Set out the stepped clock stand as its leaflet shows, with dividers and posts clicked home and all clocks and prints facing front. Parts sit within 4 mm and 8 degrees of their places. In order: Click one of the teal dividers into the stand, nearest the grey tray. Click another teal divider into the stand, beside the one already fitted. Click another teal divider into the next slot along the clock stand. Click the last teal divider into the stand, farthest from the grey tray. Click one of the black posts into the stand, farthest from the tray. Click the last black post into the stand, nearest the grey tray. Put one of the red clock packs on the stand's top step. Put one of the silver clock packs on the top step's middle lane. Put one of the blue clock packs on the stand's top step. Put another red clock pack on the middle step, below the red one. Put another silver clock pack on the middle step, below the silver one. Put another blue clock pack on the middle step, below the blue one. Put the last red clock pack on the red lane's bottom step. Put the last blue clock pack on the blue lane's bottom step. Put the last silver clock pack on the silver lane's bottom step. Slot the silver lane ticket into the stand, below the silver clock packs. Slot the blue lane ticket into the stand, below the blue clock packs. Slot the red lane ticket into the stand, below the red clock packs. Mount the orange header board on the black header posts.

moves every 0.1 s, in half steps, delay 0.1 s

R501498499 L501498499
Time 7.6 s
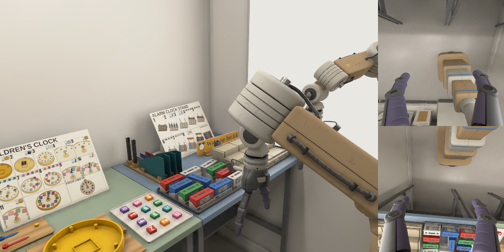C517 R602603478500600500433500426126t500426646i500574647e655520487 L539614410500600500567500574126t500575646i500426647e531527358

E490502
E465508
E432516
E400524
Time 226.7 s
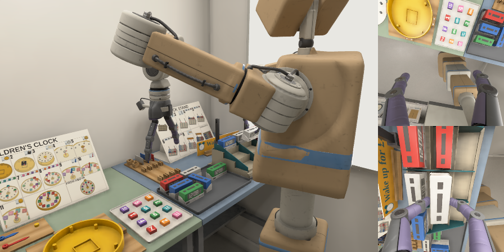C517 R579615604492599507569510429034t500472646i500522646e628527574 L478577446500600499549500587126t500575646i500426647e476499393

hold
hold
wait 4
R499496496
R499496498
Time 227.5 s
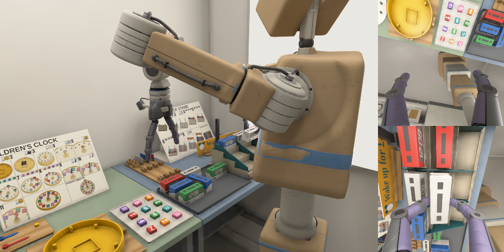C517 R579615603492599507569511429034t500472646i500522646e629527574 L478577446500600499549500587126t500575646i500426647e476499393

hold
hold
hold
R499514496496498499500
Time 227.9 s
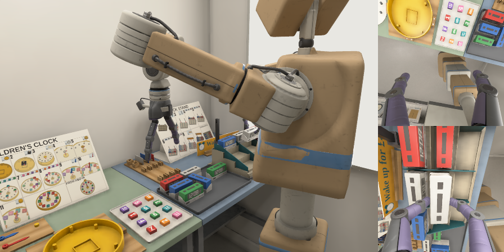C517 R579615604492599507569511429034t500472646i500522646e628527574 L478577446500600499549500587126t500575646i500426647e476499393

R499534496492498498500
R499548496492500498500e469516508
R501550496e478528507
R503540495500500500500
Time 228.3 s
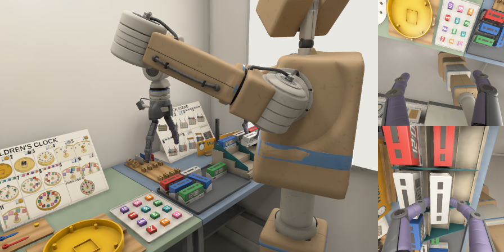C517 R578624603494600502570506429034t500472646i500522646e624529575 L478577446500600499549500587126t500575646i500426647e476499393

R503528495
R501518496
R501512496
R501504498
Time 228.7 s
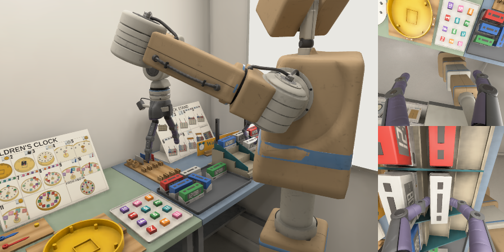C517 R579631603494600503570506429034t500472646i500522646e622532575 L478577446500600500549500587126t500575646i500426647e476499393

hold
hold
Rt500510498i500486496
R501496496t500503499i500495499
Rt500499500i500501500
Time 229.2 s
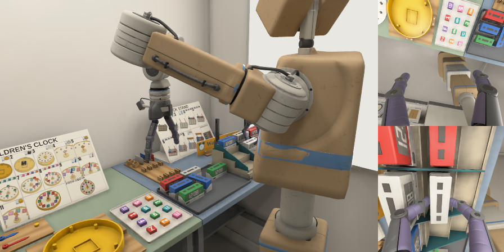C517 R578631603494600503570506429034t500471646i500522646e622532575 L478577446500600499549500587126t500575646i500426647e476499393

Rt500497500i500503500
Rt500497500i500503500
hold
hold
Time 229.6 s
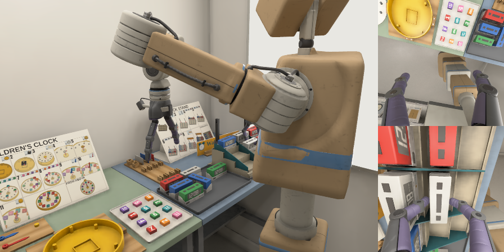C517 R578631603494600503570506429040t500468646i500525646e622532575 L478577446500600499549500587126t500575646i500426647e476499393

R503480497t500501500
R503462497t500501500
R501450498t500503500i500503500
R499446498t500503500
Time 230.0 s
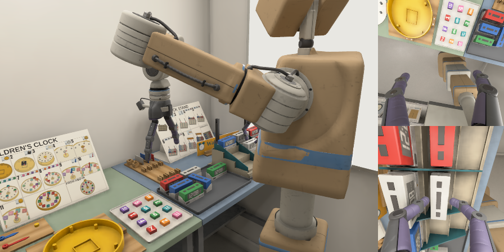C517 R579627603493600503570507429041t500468646i500525646e623531575 L478577446500600499549500587126t500575646i500426647e476499393

R499450496i500503500
R499460496
R501478496
hold
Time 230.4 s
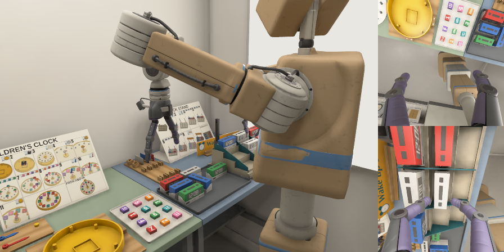C517 R578618603493600503570507429041t500471646i500528646e626529574 L478577446500600499549500587126t500575646i500426647e476499393

hold
hold
hold
B501505500
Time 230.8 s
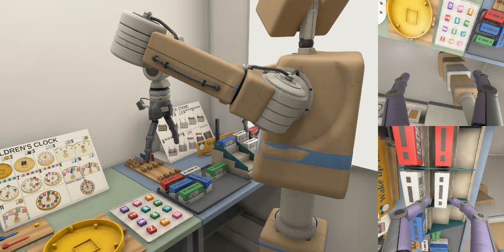C517 R578617603494600503570506429041t500471646i500528646e625529574 L478577446500600499549500587126t500575646i500426647e476499393

B502515500
B503525500
B505534500
B507544500
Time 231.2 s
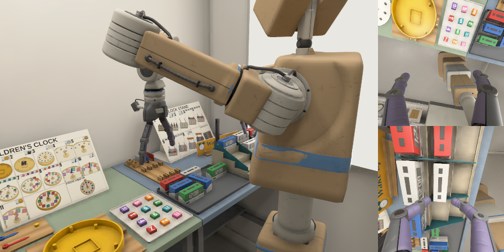C517 R572617595493600503570507429041t500471646i500528646e619529566 L472577438500600499549501587126t500575646i500426647e470500384

B508551500
B509558500
B510561500
B510566499
